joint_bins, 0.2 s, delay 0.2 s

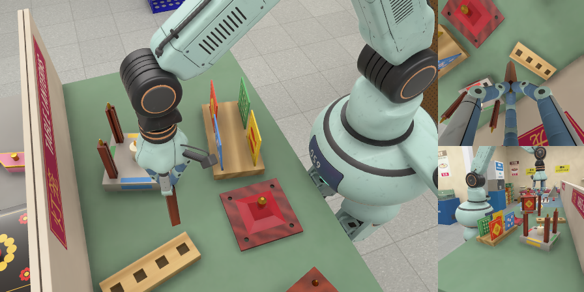R joints -4 23 99 0 52 -13, 496 33 1036, 1 1 -100, 96 28 1, 3, tips 0 -10 145, 8 5 145, -8 4 145. Torso joints 308. Base. Camera 540 428 1630, -22 -58 -78, -94 35 1

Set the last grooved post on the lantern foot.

147 130 124 129 130 126 1 128 128 128 128 128 128 128 128 128 128 128 128 128
